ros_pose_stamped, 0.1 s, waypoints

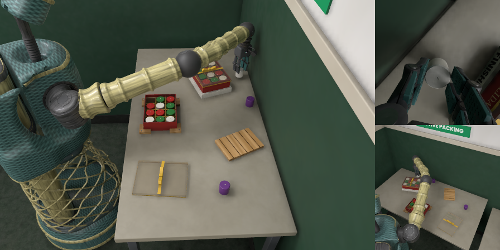R 1025 -260 74, 0 1 -100, -99 11 0, 41. Base. Camera -128 -1256 1098, 43 56 -71, 79 -61 1
pose: {position: {x: 1.0255, y: -0.2602, z: 0.0735}, orientation: {x: -0.666, y: 0.746, z: 0.003, w: 0.001}}
gripper: {position: 0.0405}
base: {forward: 0.0000, left: 0.0000, turn_left: 0.000}

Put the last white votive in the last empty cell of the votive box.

pose: {position: {x: 1.0058, y: -0.2561, z: 0.1414}, orientation: {x: -0.667, y: 0.745, z: -0.004, w: 0.002}}
gripper: {position: 0.0296}
base: {forward: 0.0001, left: 0.0000, turn_left: 0.000}
